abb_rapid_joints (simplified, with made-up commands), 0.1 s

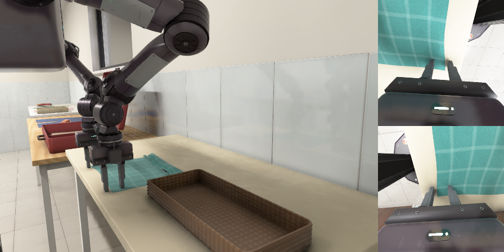R joints 71 12 -122 112 -62 -30 97, 234 -32 13, 0 0 -100, 100 1 0, 34. L joints 57 64 -110 124 -52 -39 50, 232 226 13, 0 0 -100, -100 0 0, 34. Torso joints 858. Base. Camera 55 -784 302, 49 86 -16, 86 -50 -3
T_ROB_R: MoveAbsJ [71.4,12.1,-122.3,111.6,-61.9,-30.2,96.8], v10, fine, tool0;
T_ROB_R: g_MoveTo 33.7;
T_ROB_L: MoveAbsJ [57.0,63.9,-110.4,124.5,-51.9,-38.7,49.6], v10, fine, tool0;
T_ROB_L: g_MoveTo 33.8;
Set_torso [858.0];
Set_base [0.0,0.0,0.0];

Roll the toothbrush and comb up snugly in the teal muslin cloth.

T_ROB_R: MoveAbsJ [71.2,12.1,-122.4,110.8,-61.5,-29.8,96.1], v40, fine, tool0;
T_ROB_R: g_MoveTo 10.5;
T_ROB_L: MoveAbsJ [56.7,63.8,-110.5,123.8,-51.0,-38.8,48.9], v30, fine, tool0;
T_ROB_L: g_MoveTo 10.7;
Set_base [0.0,0.2,0.0];
